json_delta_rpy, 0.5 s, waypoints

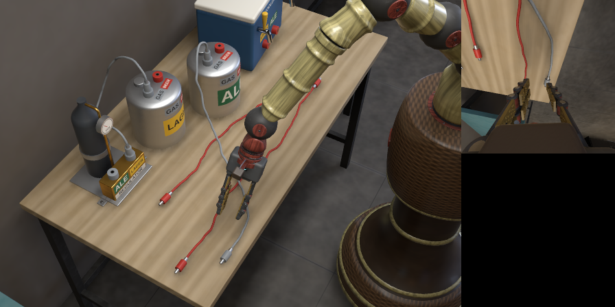R 592 481 131, 18 36 -91, -98 10 -16, 39. Base. Camera 314 1349 1460, 19 -61 -77, -96 -29 -1

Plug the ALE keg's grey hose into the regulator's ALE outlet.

{"arm": {"position": {"x": -10.4, "y": 55.4, "z": -54.0}, "rotation": {"roll": 3.8, "pitch": 8.5, "yaw": -6.1}}, "base": {"forward": 0.0, "left": -0.1, "turn_left": 0.0}}
